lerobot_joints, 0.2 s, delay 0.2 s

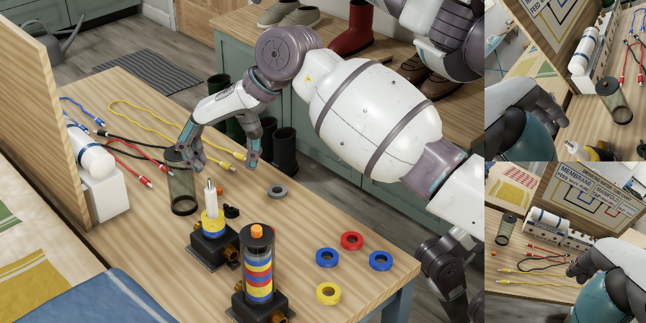R joints 148 86 -60 131 -83 108 -127, 451 -403 343, 0 0 -100, 99 -16 0, 119, tips 21 -14 152, 30 130 154, 6 130 155. L joints 128 30 -70 98 75 -80 33, 785 -40 218, 1 0 -100, -82 57 -1, 71, tips 21 -12 153, 30 -103 155, 6 -104 154. Torso joints 317. Camera 1127 786 859, -34 -74 -59, -89 45 -5
{"right_j1.pos": 148.5, "right_j2.pos": 86.3, "right_j3.pos": -59.7, "right_j4.pos": 131.4, "right_j5.pos": -83.0, "right_j6.pos": 107.7, "right_j7.pos": -127.5, "right_grip.pos": 100, "right_thumb_x.pos": 21.3, "right_thumb_y.pos": -13.6, "right_thumb_z.pos": 151.9, "right_index_x.pos": 29.9, "right_index_y.pos": 129.6, "right_index_z.pos": 153.6, "right_middle_x.pos": 5.7, "right_middle_y.pos": 130.3, "right_middle_z.pos": 154.5, "left_j1.pos": 127.6, "left_j2.pos": 29.6, "left_j3.pos": -70.1, "left_j4.pos": 97.8, "left_j5.pos": 74.9, "left_j6.pos": -79.6, "left_j7.pos": 32.7, "left_grip.pos": 60, "left_thumb_x.pos": 21.4, "left_thumb_y.pos": -12.1, "left_thumb_z.pos": 153.2, "left_index_x.pos": 30.4, "left_index_y.pos": -103.2, "left_index_z.pos": 154.9, "left_middle_x.pos": 5.7, "left_middle_y.pos": -103.8, "left_middle_z.pos": 154.4, "t1.pos": 317.5}

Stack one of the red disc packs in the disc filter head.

{"right_j1.pos": 148.4, "right_j2.pos": 86.4, "right_j3.pos": -59.7, "right_j4.pos": 131.4, "right_j5.pos": -83.0, "right_j6.pos": 107.7, "right_j7.pos": -127.5, "right_grip.pos": 100, "right_thumb_x.pos": 21.2, "right_thumb_y.pos": -13.5, "right_thumb_z.pos": 151.9, "right_index_x.pos": 30.0, "right_index_y.pos": 129.5, "right_index_z.pos": 153.6, "right_middle_x.pos": 5.7, "right_middle_y.pos": 130.2, "right_middle_z.pos": 154.5, "left_j1.pos": 124.1, "left_j2.pos": 38.0, "left_j3.pos": -68.1, "left_j4.pos": 112.2, "left_j5.pos": 76.8, "left_j6.pos": -79.5, "left_j7.pos": 33.6, "left_grip.pos": 60, "left_thumb_x.pos": 21.5, "left_thumb_y.pos": -11.8, "left_thumb_z.pos": 153.1, "left_index_x.pos": 30.4, "left_index_y.pos": -103.4, "left_index_z.pos": 154.9, "left_middle_x.pos": 5.8, "left_middle_y.pos": -104.0, "left_middle_z.pos": 154.5, "t1.pos": 317.3}
